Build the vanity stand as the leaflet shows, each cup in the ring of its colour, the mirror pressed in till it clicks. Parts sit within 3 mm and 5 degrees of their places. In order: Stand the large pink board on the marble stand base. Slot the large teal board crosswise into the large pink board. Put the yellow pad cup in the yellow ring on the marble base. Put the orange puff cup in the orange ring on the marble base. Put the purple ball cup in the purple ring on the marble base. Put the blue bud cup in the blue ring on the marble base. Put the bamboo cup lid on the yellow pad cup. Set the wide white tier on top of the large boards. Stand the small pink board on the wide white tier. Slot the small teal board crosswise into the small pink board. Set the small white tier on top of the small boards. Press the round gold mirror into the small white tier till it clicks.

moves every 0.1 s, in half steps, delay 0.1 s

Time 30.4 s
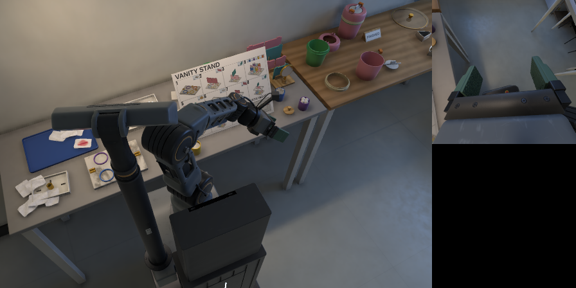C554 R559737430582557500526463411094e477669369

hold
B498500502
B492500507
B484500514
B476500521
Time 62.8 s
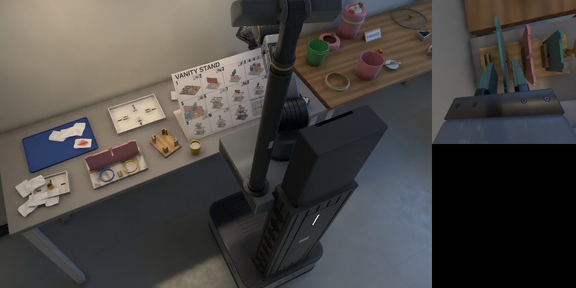C554 R567782590559575530544500410029e551694509

hold
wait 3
R500500500500500500470
hold
hold
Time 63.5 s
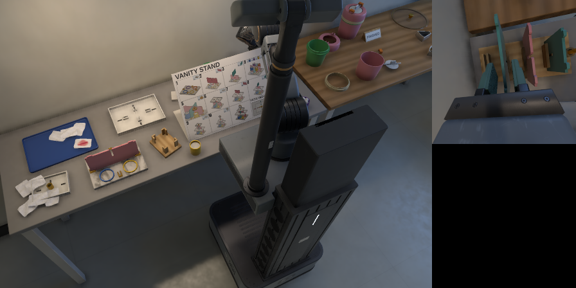C554 R567783590559575530544500410029e551694509

hold
hold
hold
hold
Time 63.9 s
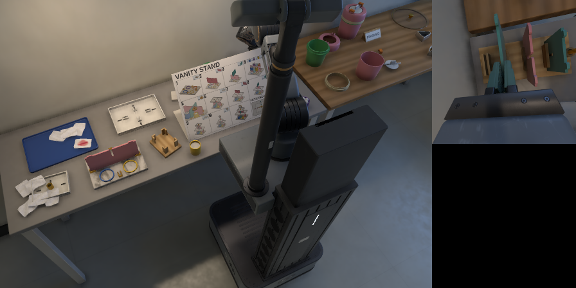C554 R567783590559575530544500410005e551694509

hold
R500490500
R500476500
R500454498
R500436498
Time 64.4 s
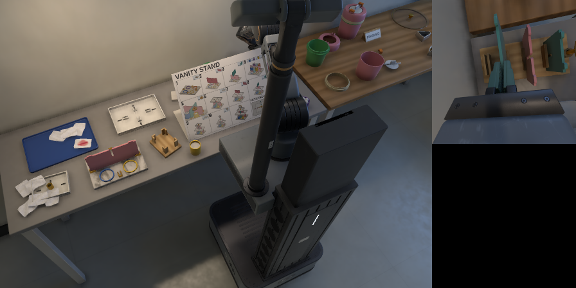C554 R567780590559575530544500410005e551693508

R487428494500498500500
R466430484500494500500
R441434473500490498500
R425442466500488500500
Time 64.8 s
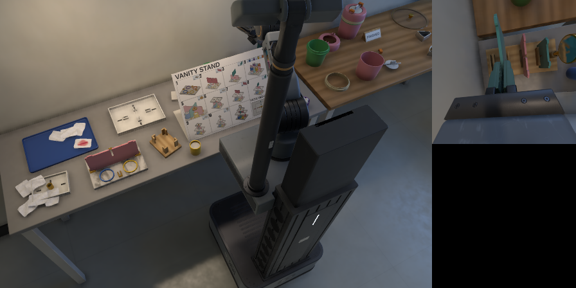C554 R565768589558575530545501411005e551684503

R414448458500486500500
R411456454498484500500
R407462451498482500500
R405466451500480500500
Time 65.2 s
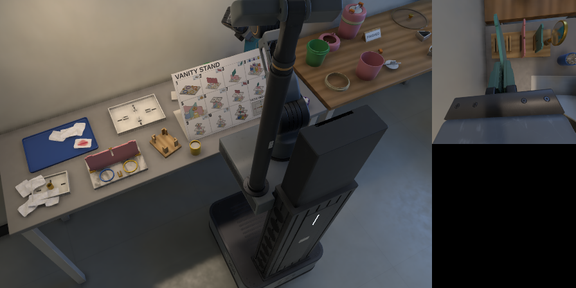C554 R546754579555575537556500417005e544674493

R405470449500478500500
R406474445500478500500
R406478445500478500500
R404480443500478500500
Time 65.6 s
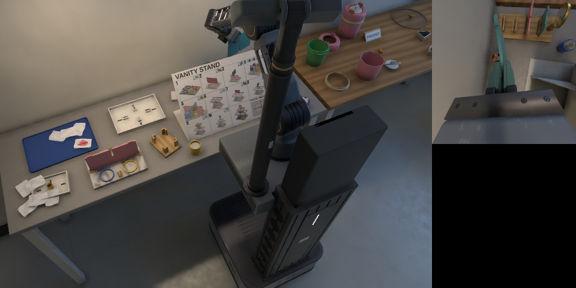C554 R525748568548575545568500427005e539668483

R404480441500478500500
R408482441500478500500
R408484439500476500500
R408486437500476500500
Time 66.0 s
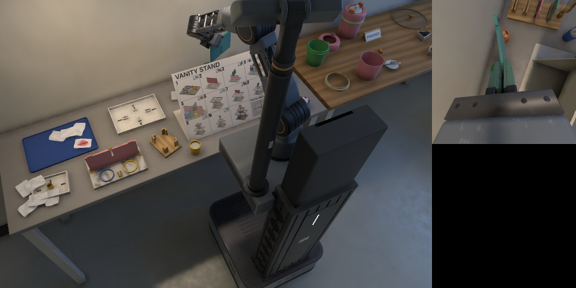C554 R505743555540575553579500439005e533664474

R407486435500476500500
R409488433500476500500
R411490432498478500500
R411490430498478500500
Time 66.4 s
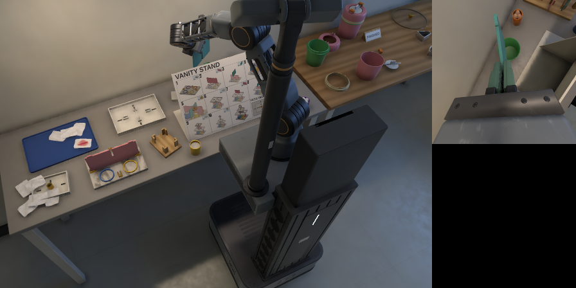C554 R485740541530574560589500455005e528663467

R413492428500476500500
R416496426500476500500
R418498424500476500500
R418500422498476500500
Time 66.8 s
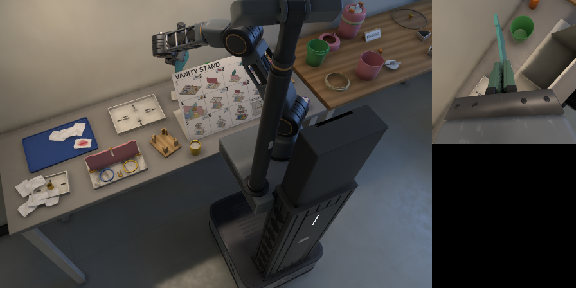C554 R466739525520575564596499471005e523664460

R423502419498478500500
R427506413498478500500
R431510412498478500500
R432512410498476500500
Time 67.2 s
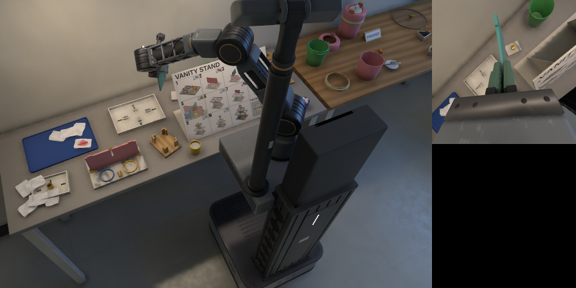C554 R448739507509575565599499488005e517666453

R434512408500476500500
R436514406500478500500
R440516407498478500500
R440518405498478500500
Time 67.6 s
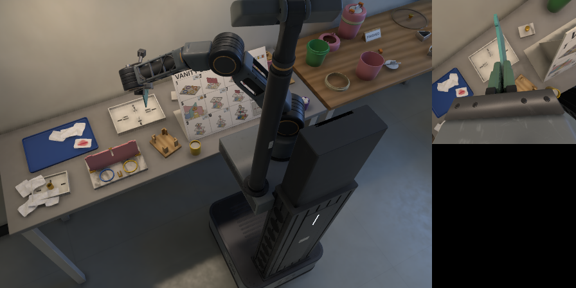C554 R434742487498575566600498505005e511670445

R444520403500478500500
R447522401500478500500
R450522404500480502500
R453524402500480502500
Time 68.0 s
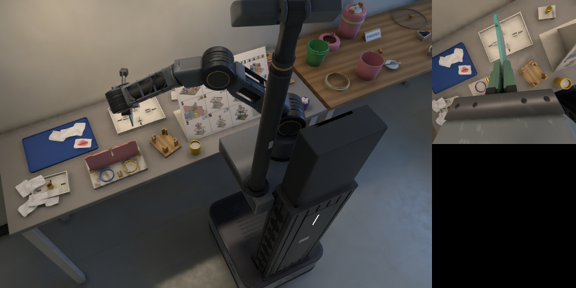C554 R421746466488576564598498521005e505676437

R457526403500480502500
R460526407500480502500
R467524420500482502500
R475522435500486504500
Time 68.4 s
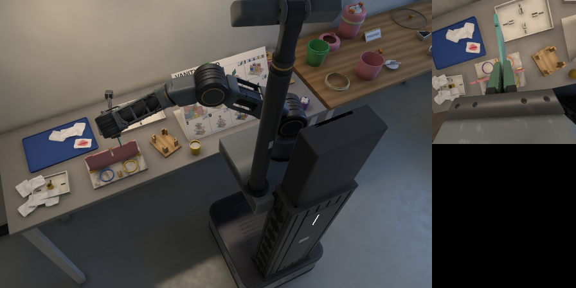C554 R412752445478576562594499535005e500684428

R481516454500488502500
R487510472502492500500
R493506487
R498502496500498502500
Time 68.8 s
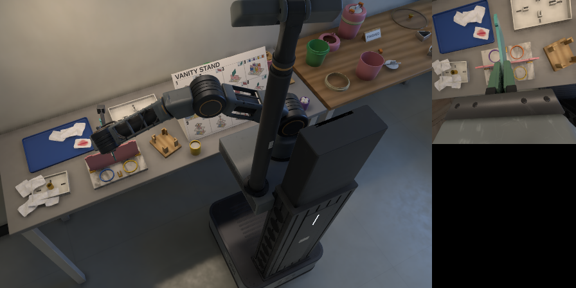C554 R407756434472575560590499543005e498689423

hold
R502498502500500500500
hold
hold
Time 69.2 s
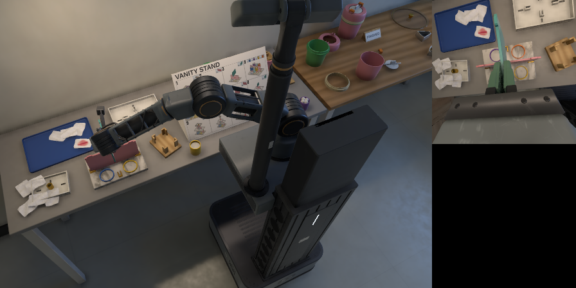C554 R407756434471575560590500544005e498689422

hold
R500502500
R500508502
R500516502
R500524500
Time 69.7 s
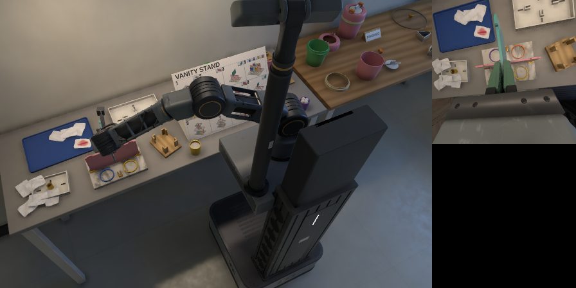C554 R407757434471575560590500544005e498690422

R500530500
R500536500
R502538500
R500538500
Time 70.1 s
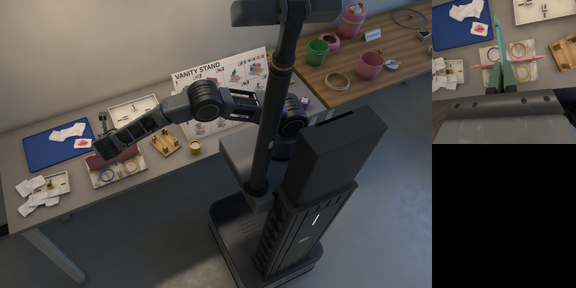C554 R407765434471575560590500544005e497693422

R500538500
R500538500
R502536500
R502534500
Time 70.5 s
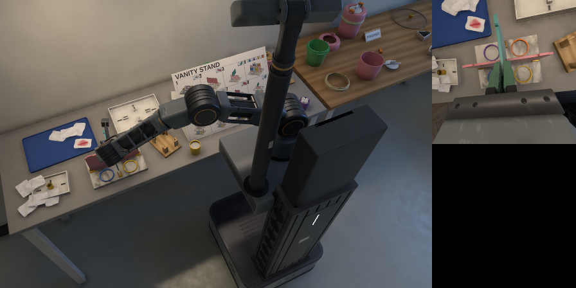C554 R407773434471575560590500544005e495697422

R500528500
R500518500
R500506500
hold
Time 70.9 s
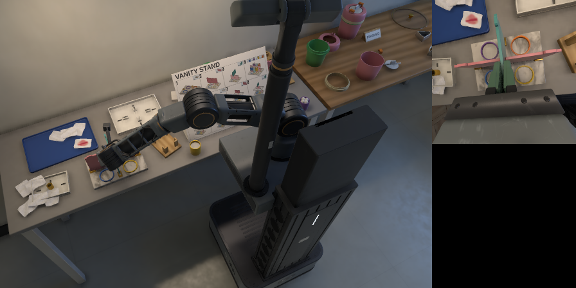C554 R407778434471575560590500544005e493701421

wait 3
R502500500
R500502500498500500500
R500506498
R500510500
R500510500
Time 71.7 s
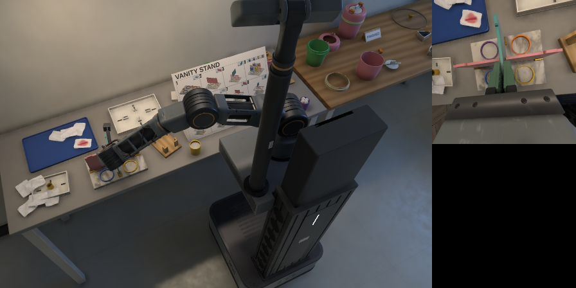C554 R406778434471575559590500544005e493701421

R500510500
R500510500
R500510500
R502508500
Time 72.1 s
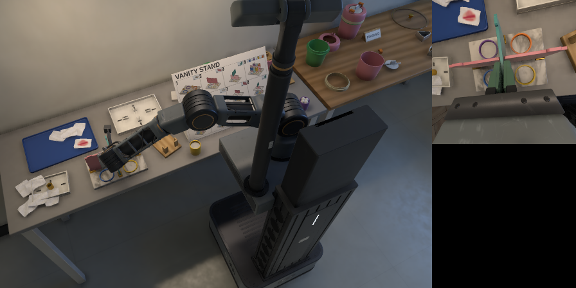C554 R406781434471575559590500544005e493703421

hold
R500500500
hold
hold
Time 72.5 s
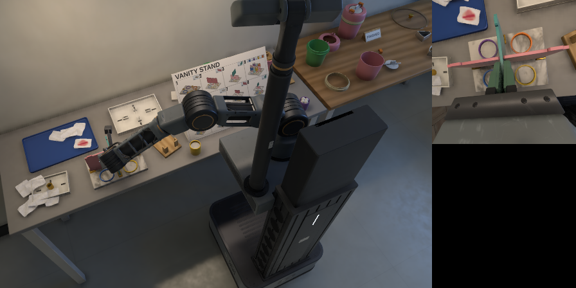C554 R407782434471575559590501544005e493703421

R502500500500500500540
R502500500500500500540
R500500500500500500540
R500500500500500500540
R500498500500500500540
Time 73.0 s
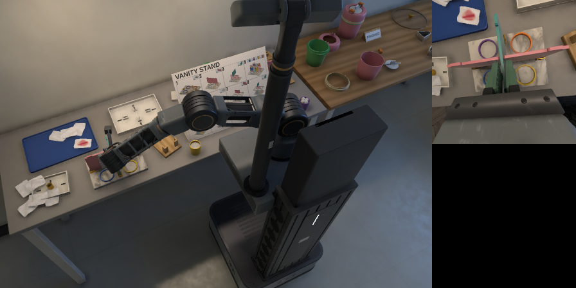C554 R407782434471575559590500544015e493703421

R500498500500500500540
R500500500500500500533
hold
hold
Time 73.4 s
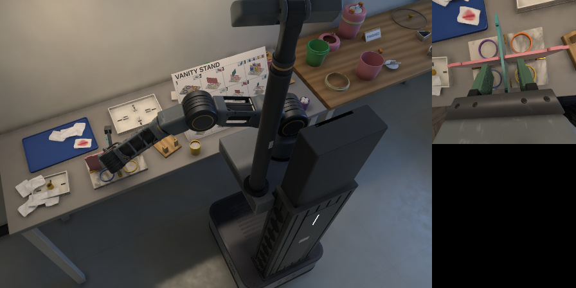C554 R406782434471575559590500544051e493703421

hold
hold
hold
hold
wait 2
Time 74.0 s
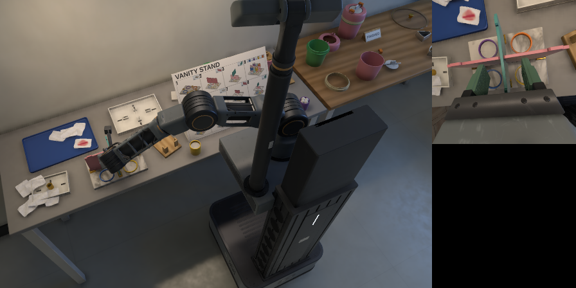C554 R406782434471575559590500544062e493703421

R502484500
R502464500
R519450506498502500500
R547450515498504500500
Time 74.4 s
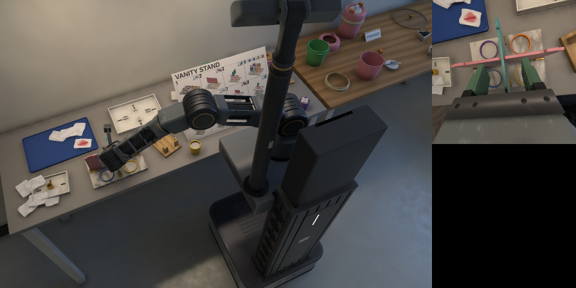C554 R407778434471575559590500544062e493701421

R572466522498506500500
R589494528498508498500
R599514531498508498500
R603520532498508498500
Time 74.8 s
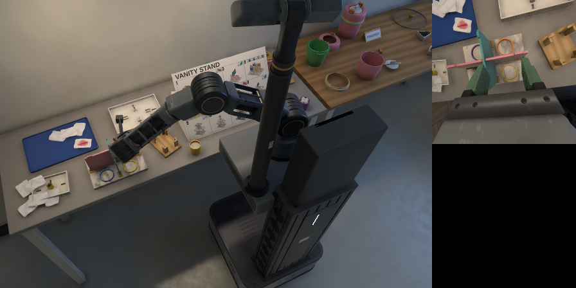C554 R421772438473576559591501540062e501685424

R603520532498508500500
R603520532498508500500
R603518532498508498500
R603518532498510498500
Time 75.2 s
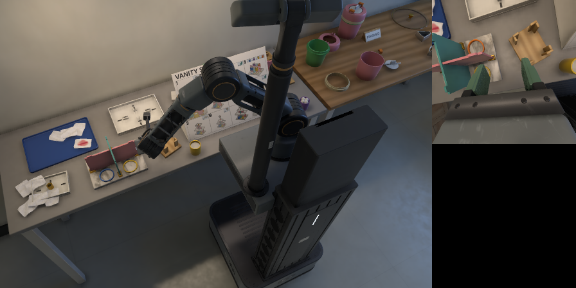C554 R443776445476577559593501535062e509674426

R603520532498510498500
R601520531496508498500
R601518529496508498500
R599518529498508498500
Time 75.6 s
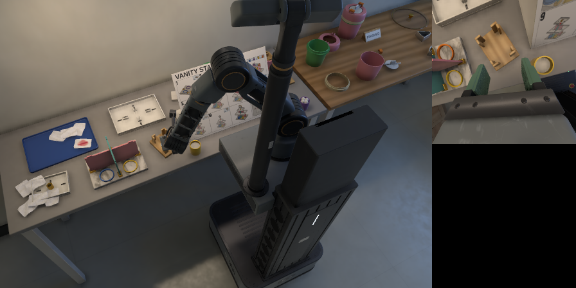C554 R465780451481578559596501530062e515668429

R582524525498508500500
R556530518
R533530510500504498500
R514522504
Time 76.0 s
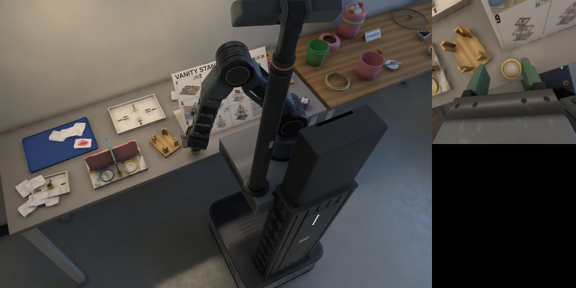C554 R482786457484579559597502525062e516666431

R502514500500500500500
hold
hold
hold
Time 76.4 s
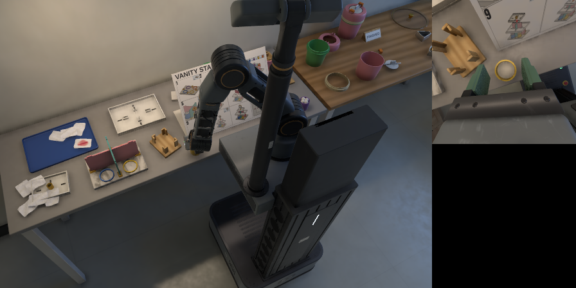C554 R484789457484579559597501524062e514668431

hold
R500516498
R500532498
R500540498
R502542500
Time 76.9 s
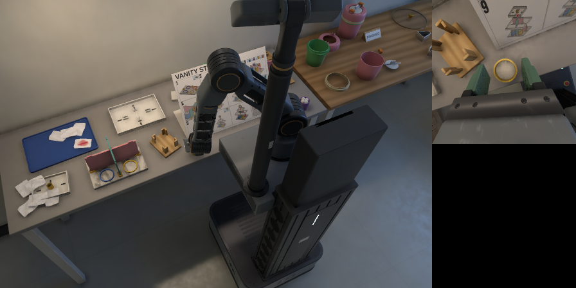C554 R484793457485579559597501524062e511671430

R502532500
R500518500
hold
hold
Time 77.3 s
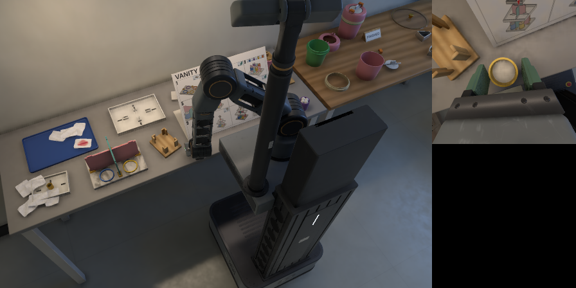C554 R484799457485579559597501524062e506676429

R500500500
hold
hold
R500500500500500498478
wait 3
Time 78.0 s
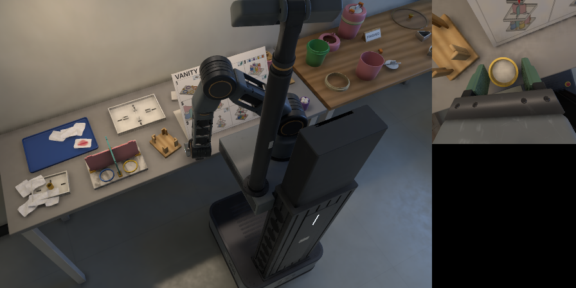C554 R484799457485579559597500524061e506677429

hold
hold
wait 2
R500496500500500500493
R500484500500500500504
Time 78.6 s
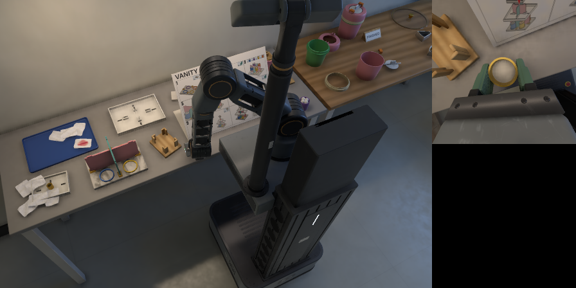C554 R484799457485579559597500524045e506677429

R500468500
R494446497
R483430494500498502500
R457428487500492502500
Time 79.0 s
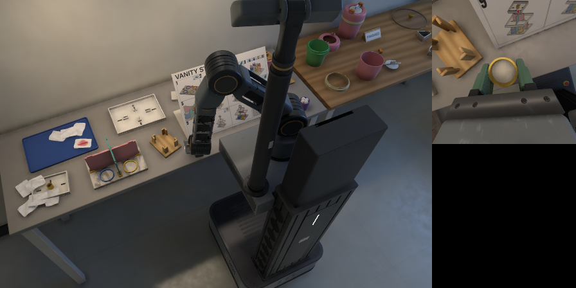C554 R484792456485579559597500524045e511671430

R434438479500488500500
R415460470500486502500
R403482467500484502500
R401498467500482502500
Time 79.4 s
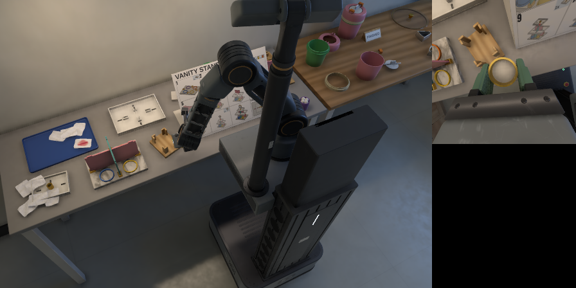C554 R471779452480579557595501532045e518665430

R399502467500482502500
R401502467500482504500
R401502467498482504500
R399502465498482504500
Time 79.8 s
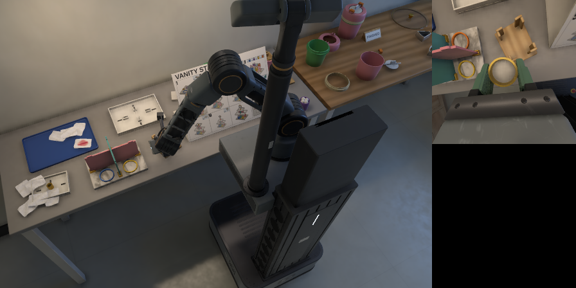C554 R449779445472579554590502543045e511671428

R401504465500482504500
R407518467500482502500
R419532473498484502500
R444544482498490502500
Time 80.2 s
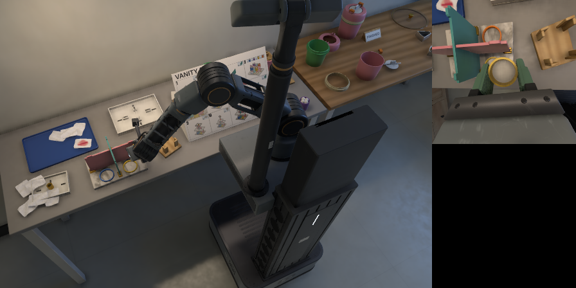C554 R428781437464579549584504555045e503681425

R471548489500494502500
R491538495
R498524500
hold
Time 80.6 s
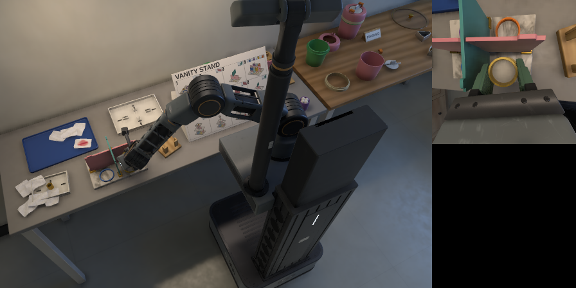C554 R420790435461579547581505559045e497690424

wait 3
R500500500
hold
hold
R500502500
R502508498500500502500
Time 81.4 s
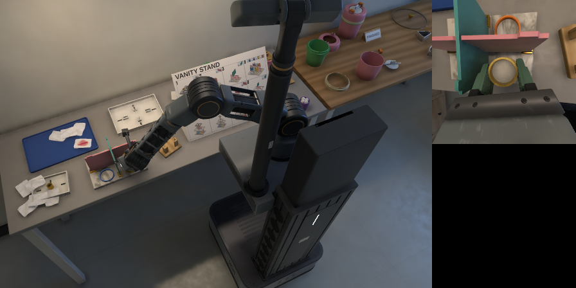C554 R420791435461579547581505559045e497691424

R502510498
R500512498
R500510500
R500510500
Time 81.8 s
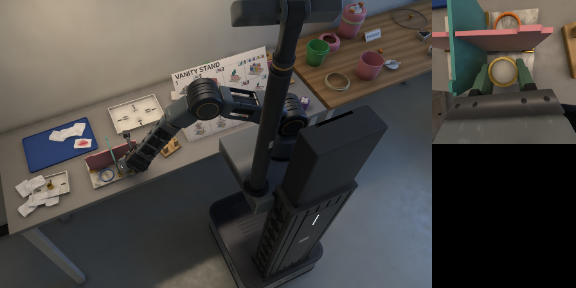C554 R420793434460579547581506559045e496693423

R500510500
R500508500
hold
hold
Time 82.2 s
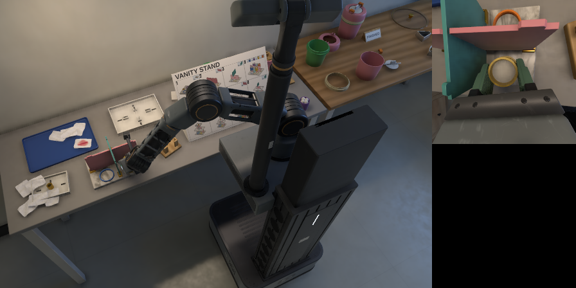C554 R420795434460579547581506559045e496694423

hold
R502502500498500500517
hold
hold
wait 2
